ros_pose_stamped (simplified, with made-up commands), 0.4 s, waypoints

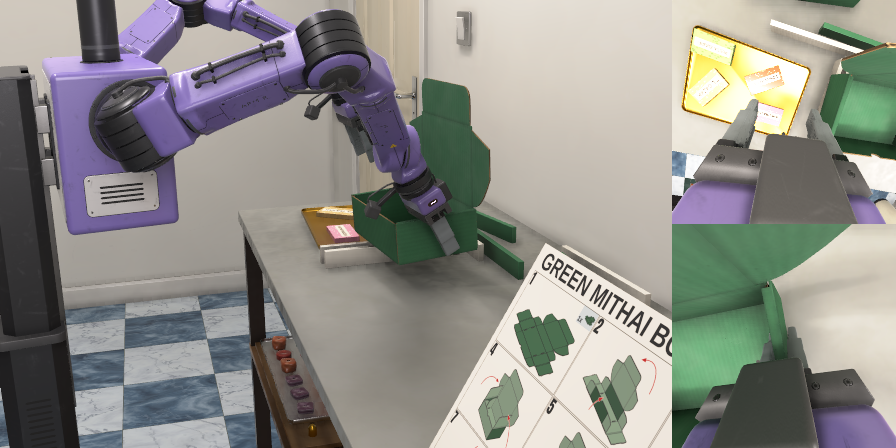R 608 -158 84, 47 -2 -88, -5 -100 0, 13. L 597 183 197, 34 -1 -94, -5 -100 0, 70. Base. Camera -80 -1435 539, 33 90 -27, 93 -36 -3
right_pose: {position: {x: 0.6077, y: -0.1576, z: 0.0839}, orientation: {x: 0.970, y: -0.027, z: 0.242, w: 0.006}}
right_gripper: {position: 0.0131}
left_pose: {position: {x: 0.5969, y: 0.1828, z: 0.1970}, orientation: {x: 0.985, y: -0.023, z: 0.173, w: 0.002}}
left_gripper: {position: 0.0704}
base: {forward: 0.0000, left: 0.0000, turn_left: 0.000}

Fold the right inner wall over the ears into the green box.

right_pose: {position: {x: 0.6071, y: -0.1564, z: 0.0851}, orientation: {x: 0.970, y: -0.027, z: 0.243, w: 0.008}}
right_gripper: {position: 0.0042}
left_pose: {position: {x: 0.5959, y: 0.1834, z: 0.1975}, orientation: {x: 0.984, y: -0.019, z: 0.174, w: 0.002}}
base: {forward: -0.0001, left: 0.0000, turn_left: -0.205}
